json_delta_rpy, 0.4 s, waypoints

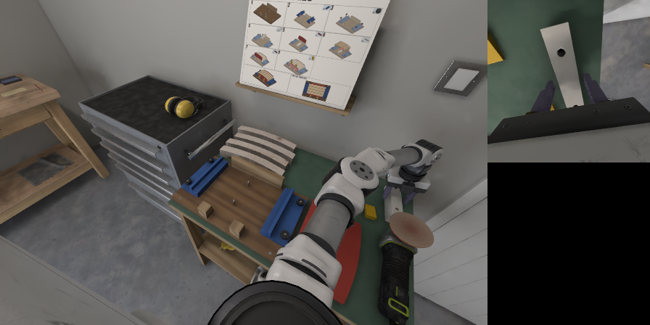R 857 -353 48, -1 -14 -99, -8 -99 14, 56. Base. Head 22 45. Camera 246 31 662, 66 27 -71, 37 -93 0

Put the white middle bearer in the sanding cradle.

{"arm": {"position": {"x": -0.5, "y": -2.3, "z": -12.4}}, "base": {"forward": -0.1, "left": 0.0, "turn_left": 0.0}, "head": {"pan": -0.1, "tilt": 0.0}}
